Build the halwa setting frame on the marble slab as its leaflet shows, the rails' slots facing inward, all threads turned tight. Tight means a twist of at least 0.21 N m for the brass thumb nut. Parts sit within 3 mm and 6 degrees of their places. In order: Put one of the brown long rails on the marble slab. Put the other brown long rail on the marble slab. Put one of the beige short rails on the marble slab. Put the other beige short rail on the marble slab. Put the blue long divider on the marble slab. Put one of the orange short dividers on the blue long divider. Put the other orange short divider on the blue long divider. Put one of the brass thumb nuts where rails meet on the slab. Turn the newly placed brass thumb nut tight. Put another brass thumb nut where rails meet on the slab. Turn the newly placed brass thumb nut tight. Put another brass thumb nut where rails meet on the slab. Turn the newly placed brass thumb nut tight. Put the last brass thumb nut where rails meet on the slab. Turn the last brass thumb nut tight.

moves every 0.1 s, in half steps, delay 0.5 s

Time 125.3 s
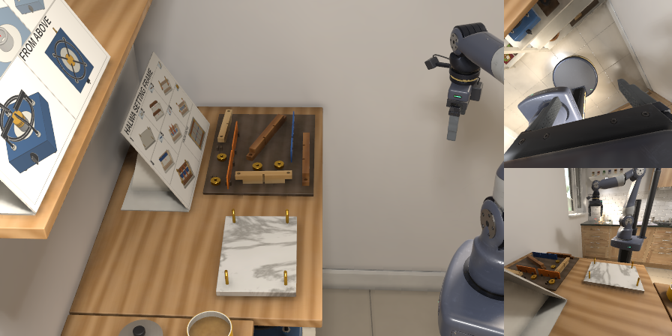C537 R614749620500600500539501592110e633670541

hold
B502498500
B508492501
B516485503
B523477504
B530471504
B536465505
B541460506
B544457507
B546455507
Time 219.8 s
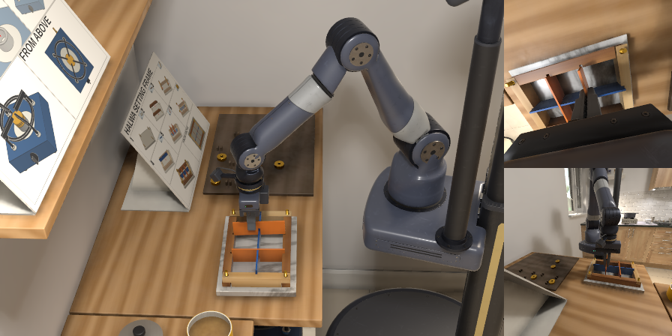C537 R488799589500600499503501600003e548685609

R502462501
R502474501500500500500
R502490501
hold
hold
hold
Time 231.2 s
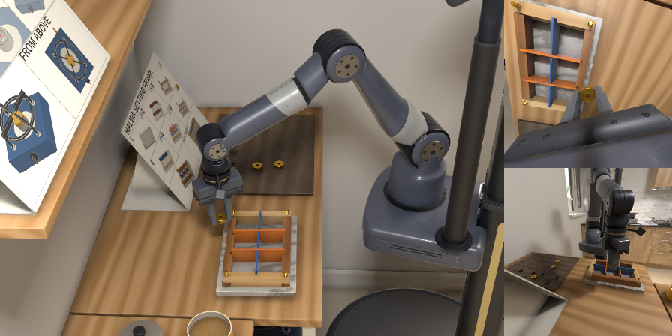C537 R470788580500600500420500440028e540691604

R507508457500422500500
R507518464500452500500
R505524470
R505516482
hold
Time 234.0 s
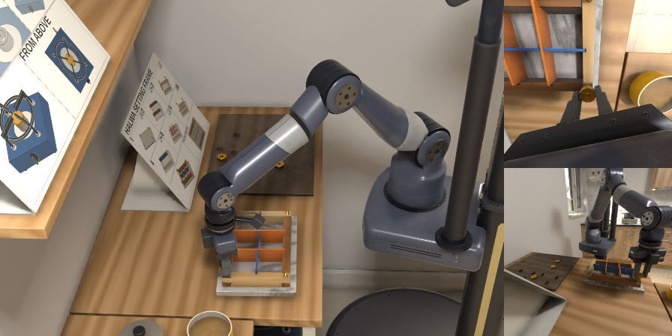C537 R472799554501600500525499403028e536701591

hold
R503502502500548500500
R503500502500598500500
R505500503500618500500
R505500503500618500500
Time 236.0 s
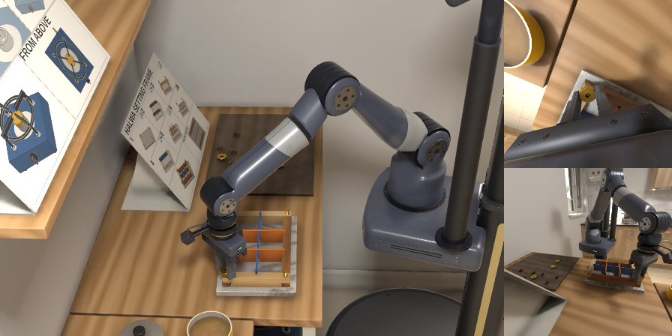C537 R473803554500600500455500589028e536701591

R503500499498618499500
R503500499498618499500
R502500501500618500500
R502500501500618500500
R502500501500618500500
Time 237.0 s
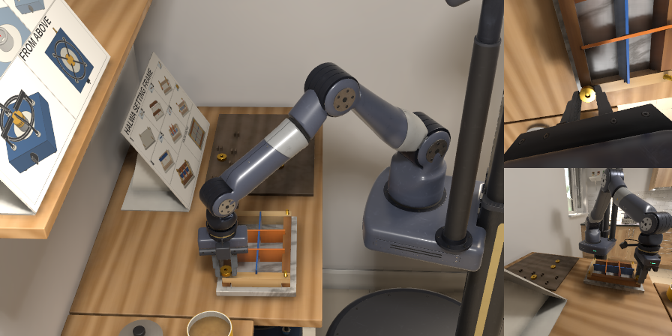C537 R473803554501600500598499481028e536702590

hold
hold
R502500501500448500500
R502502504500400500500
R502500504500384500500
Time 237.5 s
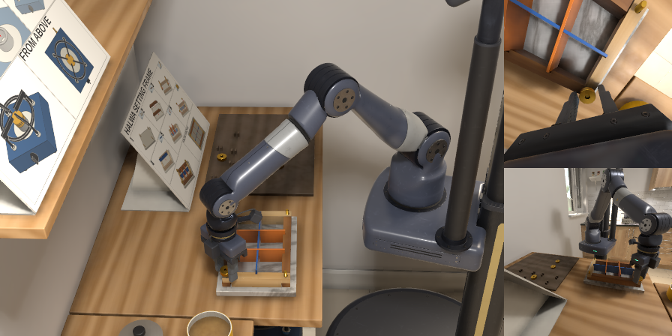C537 R473803554501600500567499426039e536702590

R503498502498382499500
R502498501498380499500
R502498501500382500500
R502498501500382500500
R502498501500382500500
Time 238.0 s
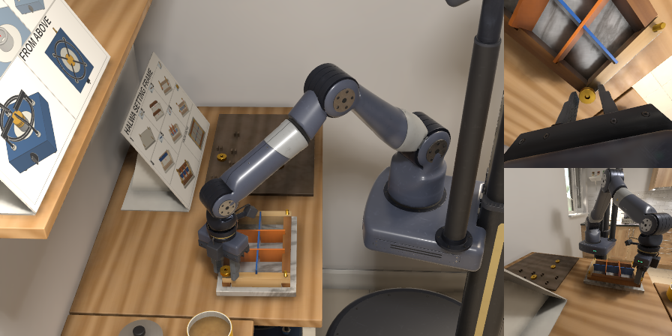C537 R473804554501600500594499465039e535702590

R502500501498382499500
R502500501498382499500
R502498501500380500500
R502498501499382502500
R502498501498382499500
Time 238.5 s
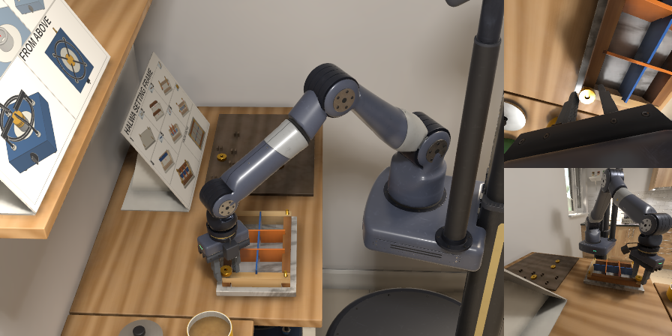C537 R473804554501600500572499569039e535702590

R501498503500382500500
R502498501500380500500
R503498502500380500500
R502498501500382500500
R502498501500382500500
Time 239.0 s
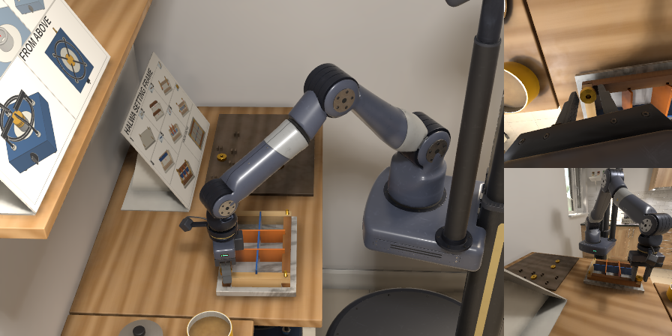C537 R473804554501600500469501595039e535702590

R502498501498380499500
R502498501498382499500
R502498501499384502500
R502500501499382502500
R502498501500382500500
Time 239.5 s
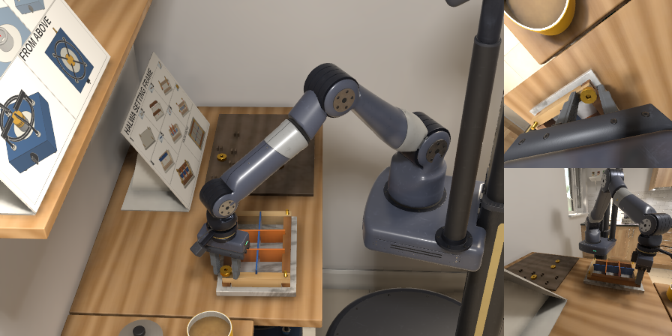C537 R473804554501600500401501513039e535702590

R502498501500382500500
R502498501500382500500
R502498501500390500461
R502498501500432500500
hold
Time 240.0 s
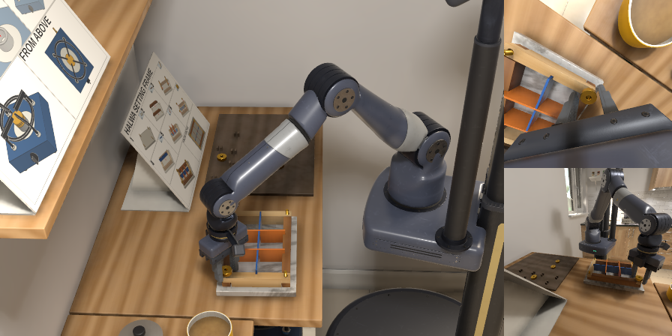C537 R473804554501600500446500416039e535702590

hold
R502498501497508501500
R502498501497550501500
R502498501500596500500
R502498501500614500500
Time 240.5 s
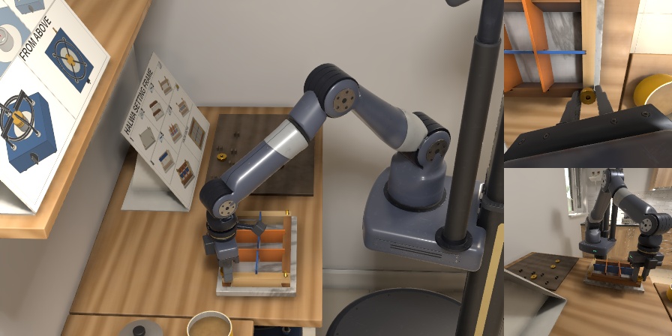C537 R473804554501600500529500404028e535702590

R502498501500618500500
R502498501500620500500
R503498502500618500500
R503498502500618500500
R503498502500618500500
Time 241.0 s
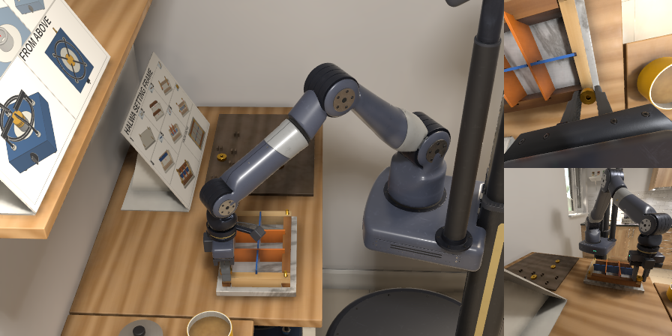C537 R473804554501600500482500402027e535702590

R503498502501618498500
R505498503501618498500
R505498503501620498500
R505498503501618498500
R505498503501618498500
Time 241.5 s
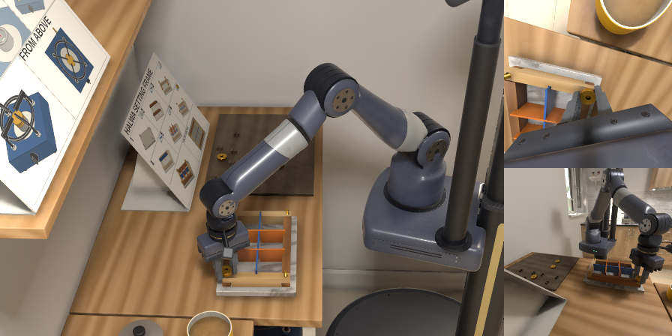C537 R473804554501600499403501474027e535702590

R505498503501618498500
R505498503501620498500
R506498502501618498500
R506498502501618498500
R506498502501618498500
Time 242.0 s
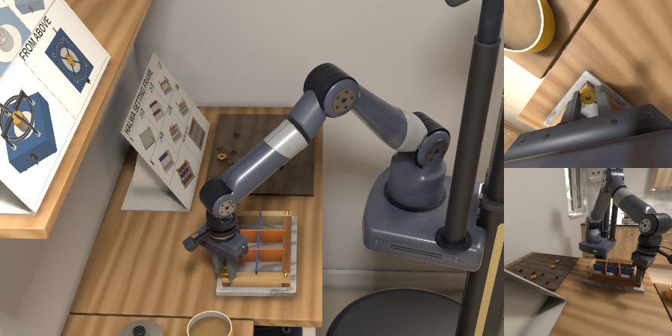C537 R473804554500600499435501576027e535702590

R506498502501618498500
R506498502501620498500
R504498501501620498500
R504498501500618500500
R504498501500618500500
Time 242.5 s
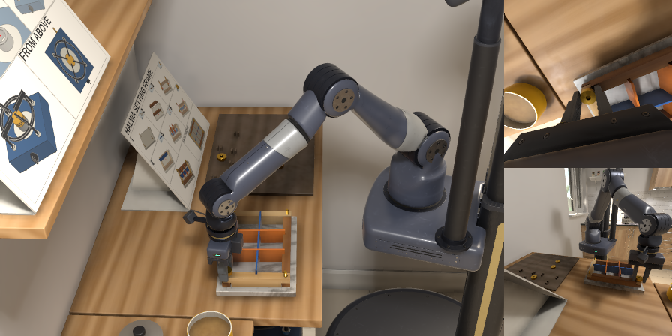C537 R473804554500600500540500592027e535702590

R504496501500620500500
R504496501500620500500
R503496499500608500512
R503496499500570500500
hold
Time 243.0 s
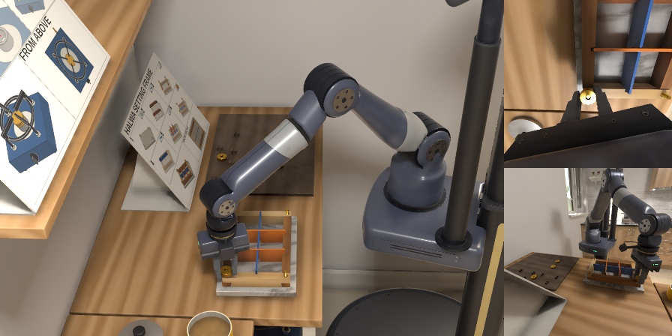C537 R473804554501600500600499504027e535702590

R502498501500504500500
hold
hold
R502500501500450500500
R502500501500400500500
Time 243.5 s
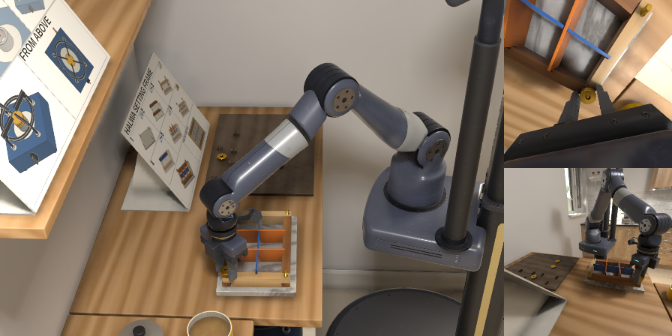C537 R473804554501600500567499426039e536702590

R502498501500384500500
R503498502500382500500
R503498502498380499500
R502498501498382499500
R501498503500384500500
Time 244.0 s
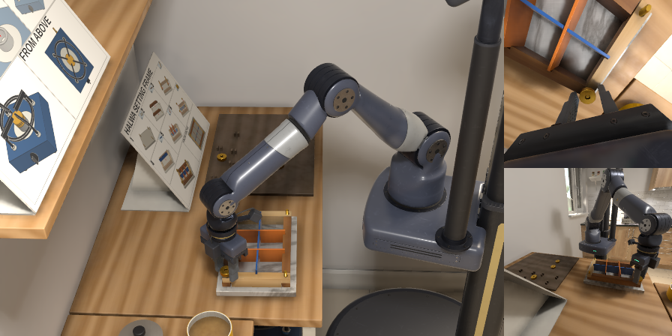C537 R473804554501600500584499446039e535702590

R502498501500382500500
R502498501500380500500
R502498501498380499500
R502498501498380499500
R502498501500382500500
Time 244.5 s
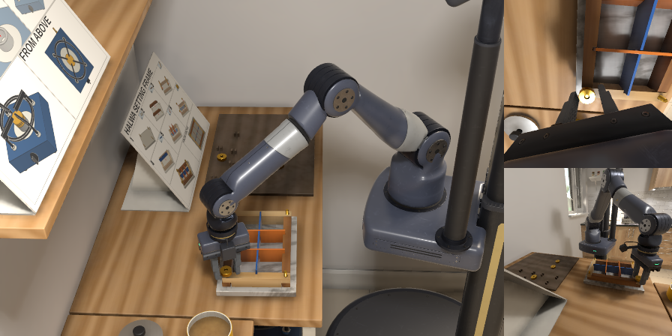C537 R473804554501600500586499551039e535702590

R502498501500382500500
R502498501500382500500
R501498503498382499500
R502498501498382499500
R502500501499382502500
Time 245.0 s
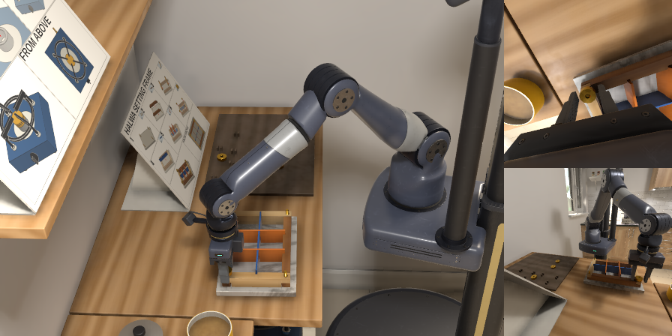C537 R473804554501600500490500600039e535702590

R503500502499382502500
R503498502500382500500
R502498501500382500500
R500498500500380500500
R502498501500382500500
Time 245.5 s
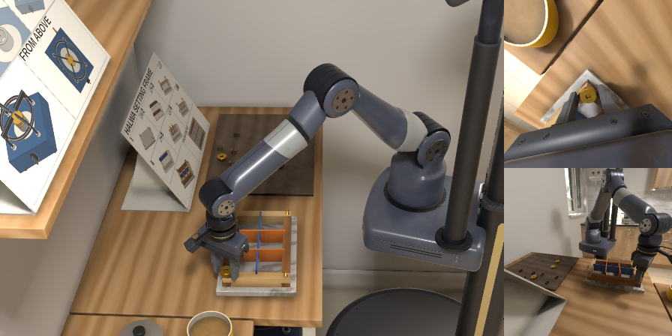C537 R473804554501600500406501535039e535702590

R502498501500382500500
R502498501498382499500
R502498501498382499500
R501498503499392502461
R502498501499430502500
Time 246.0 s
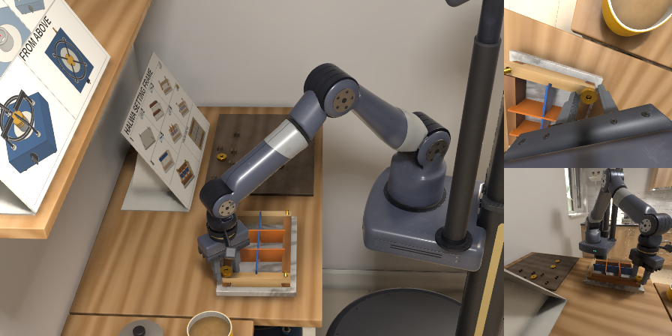C537 R473804554501600500428501430039e535702590

hold
R502498501500496500500
R502498501500508500500
R502498501500550500500
R502498501500594500500
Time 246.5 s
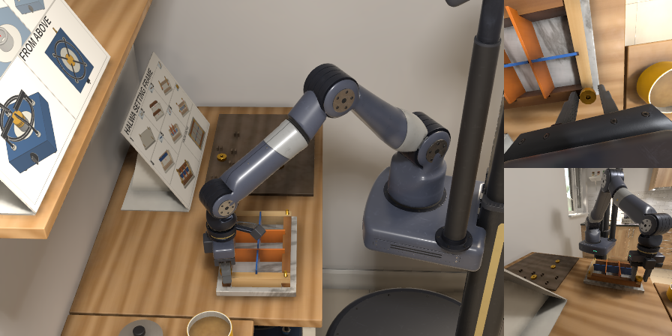C537 R473804554501600500524500403032e535702590

R502498501500614500500
R502498501500618500500
R502498501500620500500
R503498502500620500500
R503498502502618501500
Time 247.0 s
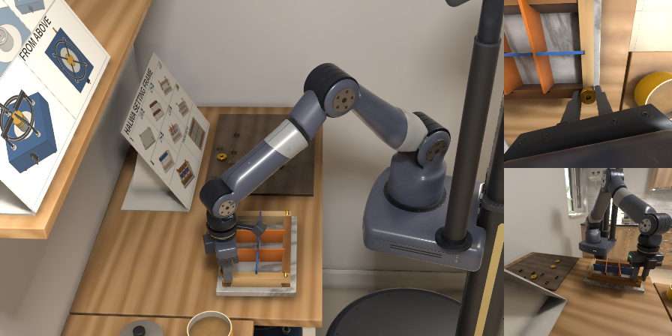C537 R473804554501600500503500400028e535702590

R503498502502618501500
R503498502500618500500
R505498503500618500500
R505498503500618500500
R505498503500620500500
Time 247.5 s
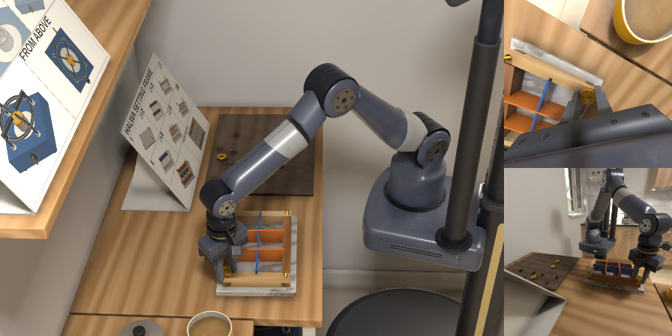C537 R473804554501600499411501454028e535702590

R505498503501620498500
R505498503501616498500
R505498503500618500500
R506498502500618500500
R506498502501620498500
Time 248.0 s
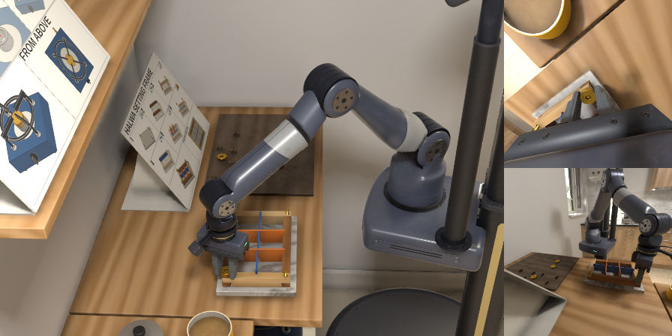C537 R473804554500600500420501560027e535702590

R506496502501618498500
R506496502500620500500
R506496502500620500500
R504496501500618500500
R504496501500618500500
